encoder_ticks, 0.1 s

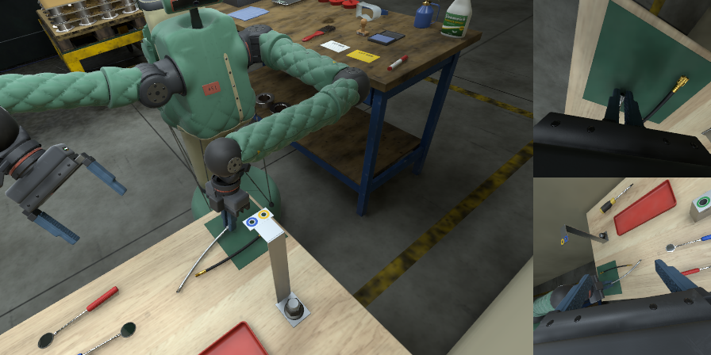R joints -4 109 18 104 121 -59 26, 718 -559 268, 55 35 -76, -3 -90 -43, 110. L joints 91 1 -84 86 89 -86 7, 706 -320 21, 4 -16 -99, 98 21 1, 9. Torso joints 463. Camera 1215 -494 671, -62 37 -69, 59 80 -10
2005,3287,2257,3226,3430,1374,2344,110,3086,2055,1095,3026,3056,1065,2132,9,463

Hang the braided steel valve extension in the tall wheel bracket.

2005,3286,2257,3227,3430,1374,2344,110,3122,2042,1095,3021,3053,1030,2085,0,463
